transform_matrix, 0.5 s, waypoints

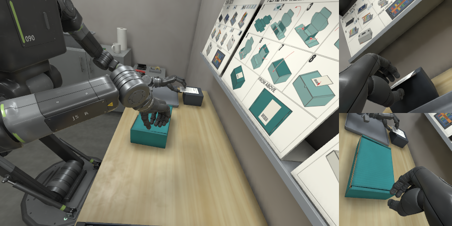R 502 -135 963, 4 9 -100, 45 89 10, 10, tips 15 35 125, 21 59 125, 4 60 125, -12 60 121, -27 62 109. L 618 342 897, 86 6 -50, -50 -3 -87, 24, tips 15 -29 124, 21 -67 125, 4 -67 125, -12 -67 122, -28 -69 109. Base. Camera 553 -571 1303, 1 84 -55, 99 7 13
right matrix: -0.893 0.447 0.045 0.502 0.449 0.889 0.088 -0.135 -0.001 0.098 -0.995 0.963; gripper: 0.010; thumb: 0.015 0.035 0.125; index: 0.021 0.059 0.125; middle: 0.004 0.060 0.125; ring: -0.012 0.060 0.121; little: -0.027 0.062 0.109
left matrix: 0.065 -0.501 0.863 0.618 -0.998 -0.028 0.059 0.342 -0.005 -0.865 -0.502 0.897; gripper: 0.024; thumb: 0.015 -0.029 0.124; index: 0.021 -0.067 0.125; middle: 0.004 -0.067 0.125; ring: -0.012 -0.067 0.122; little: -0.028 -0.069 0.109
base: 0.000 0.000 0.000

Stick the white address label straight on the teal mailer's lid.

left matrix: 0.066 -0.503 0.862 0.618 -0.998 -0.028 0.060 0.342 -0.006 -0.864 -0.504 0.897; gripper: 0.013; thumb: 0.015 -0.033 0.124; index: 0.021 -0.061 0.125; middle: 0.004 -0.061 0.125; ring: -0.012 -0.057 0.122; little: -0.028 -0.061 0.109
